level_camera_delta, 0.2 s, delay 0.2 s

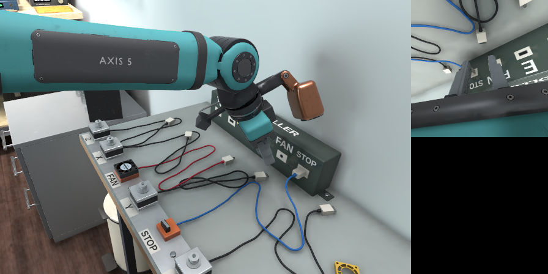R 142 358 496, 44 89 12, -24 -1 97, 30. Camera 439, 3 55 84, 100 -5 0

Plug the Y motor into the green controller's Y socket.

R485503508499506501500
